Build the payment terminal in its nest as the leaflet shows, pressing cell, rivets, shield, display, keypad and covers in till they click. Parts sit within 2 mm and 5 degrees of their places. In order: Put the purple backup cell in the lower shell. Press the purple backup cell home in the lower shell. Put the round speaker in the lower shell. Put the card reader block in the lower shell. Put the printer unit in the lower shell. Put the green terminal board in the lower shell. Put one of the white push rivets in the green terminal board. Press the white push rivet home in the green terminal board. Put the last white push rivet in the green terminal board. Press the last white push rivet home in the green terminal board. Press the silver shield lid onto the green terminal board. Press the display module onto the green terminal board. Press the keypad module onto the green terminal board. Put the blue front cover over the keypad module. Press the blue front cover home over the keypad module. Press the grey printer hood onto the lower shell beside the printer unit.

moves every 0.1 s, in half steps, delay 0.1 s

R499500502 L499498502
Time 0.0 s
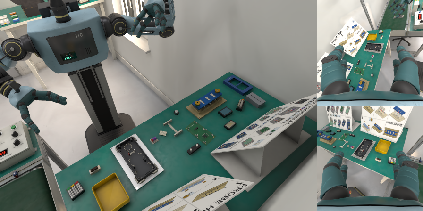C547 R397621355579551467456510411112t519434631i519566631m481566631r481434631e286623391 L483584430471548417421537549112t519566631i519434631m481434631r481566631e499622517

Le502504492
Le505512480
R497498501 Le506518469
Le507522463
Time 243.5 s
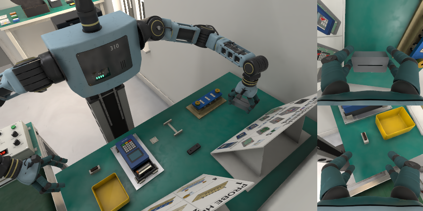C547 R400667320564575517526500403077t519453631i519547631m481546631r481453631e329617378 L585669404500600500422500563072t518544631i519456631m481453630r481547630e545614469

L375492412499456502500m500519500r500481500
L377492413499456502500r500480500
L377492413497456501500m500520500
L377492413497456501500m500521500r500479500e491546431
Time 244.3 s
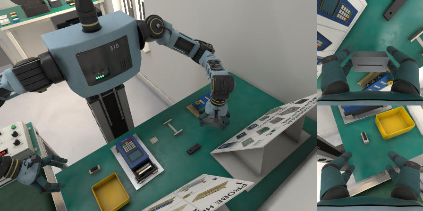C547 R400667320564575517526500403077t519453631i519547631m481546631r481453631e329617378 L547667376500600500402500520072t518544631i519456631m481453631r481547631e543627452

L376492415500456500500m500524499r500476499e500492402
L376492415499456502500e494488396
L379492414497456501500m500525498r500475498e489484393
L378492416497456501500m500526498e477488389
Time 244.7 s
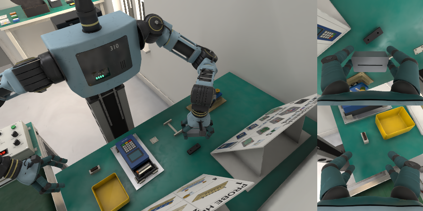C547 R400667320564574517526500403077t519453631i519547631m481547631r481453631e329617378 L527666362500600501400500496072t518544631i519456631m481453631r481547631e544627437

L378492416497456501500r500474498e469484387
L378492416499456502500m500527498e454490385
L379492414499456502500r500473498e440496386
L379492414499456502500m500528498r500472498e426502390
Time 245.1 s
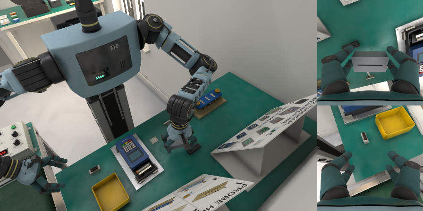C547 R399667320564574517526500403077t519453631i519547631m481547631r481453631e329617378 L509665348500600500404500473072t518544631i519456631m481453631r481547631e539624419

L378492416497456501500e416502396
L381492418497458501500m500529497r500471497e409496404
L392496426497462501500
L409502438497468501500m500530497r500470497
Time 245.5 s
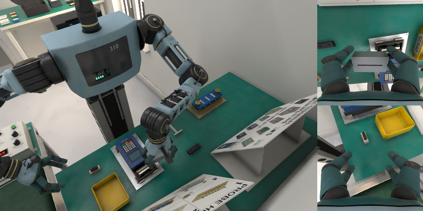C547 R399667320565574517526500403077t519453631i519547631m481546631r481453631e329617378 L490664334500600501413500451072t518544631i519456631m481453631r481547631e527624402

L435514457497476501500
L460522473m500531497r500469497
L479522488m500532496
Lr500468497
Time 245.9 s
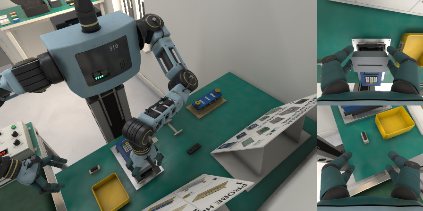C547 R399667320565574517526500403077t519453631i519547631m481547631r481453631e329617378 L479666327500600500420500440072t518544631i519456631m481453631r481547631e516624393

Lm500533496r500468496
Lr500467496
Lm500534496
Lm500534495r500466496
Lm500535495
hold
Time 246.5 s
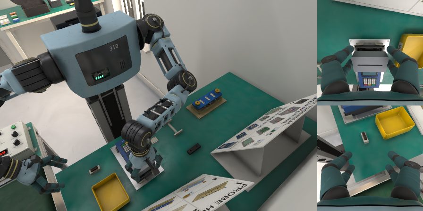C547 R399667320565574517526500403077t519453631i519547631m481546631r481453631e329617378 L479667326500600500420500440072t518544631i519456631m481453631r481547631e515624393

L503498504500498500500m500536495r500465495
L504498505
Lm500537494r500464495
hold
Lm500538494r500463495
Lr500463494
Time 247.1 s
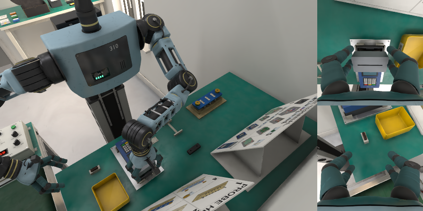C547 R399667320565574517526500403077t519453631i519547631m481546631r481453631e329617378 L479667326500600500420500439072t518544631i519456631m481453631r481547631e516624393

Lm500539493r500462494
hold
L501500503m500540493
L502500501502500501500r500461494
L502504501r500461493
L502506501m500541492r500460493
L501508503
L501510503r500459493
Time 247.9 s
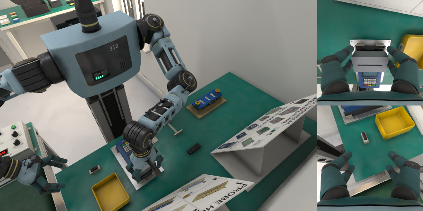C547 R399667320565574517526500403077t519453631i519547631m481547631r481453631e329617378 L480668326500600501420500439072t518544631i519456631m481453631r481547631e515624393

L501510503m500542492r500459492
L501512503
L501512503r500458492
L501512503
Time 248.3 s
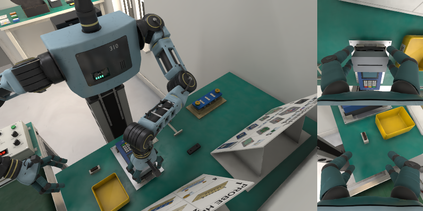C547 R399667320565574517526500403077t519453631i519547631m481547631r481453631e329617378 L480670326499600501420500439072t518544631i519456631m481453631r481547631e515625393

L501510503m500543492
L498510503r500457492
L498510503
L498510503m500544492
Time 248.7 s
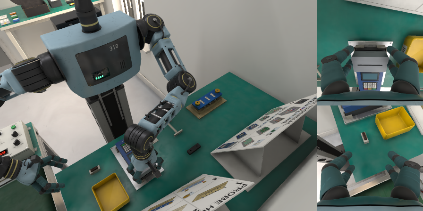C547 R399667320565574517526500403077t519453631i519547631m481546631r481453631e329617378 L480672326500600501420500439072t518544631i519456631m481453631r481547631e515626393

L500512504m500544491
L500512504r500456491
L500514504
L501514503
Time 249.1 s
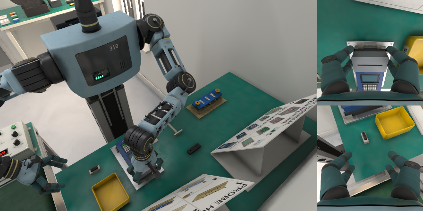C547 R399667320565574517526500403077t519453631i519547631m481546631r481453631e329617378 L479674326500600501420500439072t518544631i519456631m481453631r481547631e515627394

L501518503
L501520503
L501522503
hold
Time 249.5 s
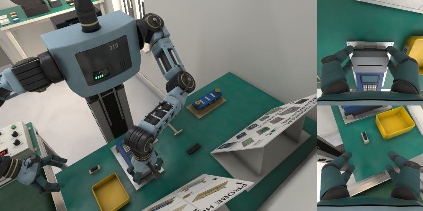C547 R399667320565574517526500403077t519453631i519547631m481546631r481453631e329617378 L479674326499600501420500439072t518544631i519456631m481453631r481547631e514627394

hold
hold
L501508503
L501498503t500507500i500493500m500539495r500462495
L501496503t500519500i500481500m500527503r500473503
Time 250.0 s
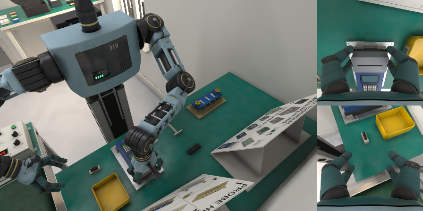C547 R399667320565574517526500403077t519453631i519547631m481546631r481453631e329617378 L479674326499600501420500439072t518544631i519456631m481453631r481547631e514627394

Lm500524505r500476505
Lm500521505r500479505
Li500494499m500519504r500482504
Lm500516503r500486503
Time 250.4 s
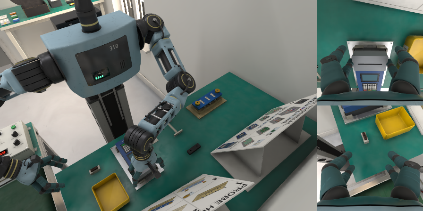C547 R399667320565574517526500403077t519453631i519547631m481547631r481453631e329617378 L479673326499600501420500439108t518563631i519438631m481452635r481547635e514627394

Lm500512502r500489502
Lm500510501r500492501
Lm500507501r500494501
Lm500504500r500497500
Lm500501499r500500499
Lm500498499r500503499
